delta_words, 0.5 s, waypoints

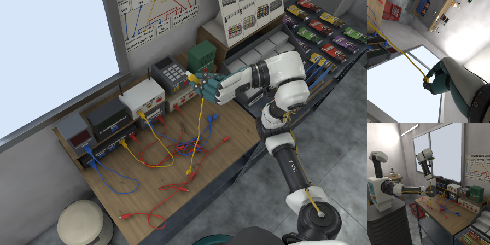R 60 552 451, -86 15 49, -47 19 -86, 3, tips 15 35 125, 16 59 126, 7 45 62, -10 43 56, -22 42 51. Base. Camera 1967, 4 86 51, 100 -5 0

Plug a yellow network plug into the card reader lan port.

R left 12 down 46 near 16 ccw 4 tipright 6 close 3t501513496i502487496m500500500r500500500l501499500 B500500500
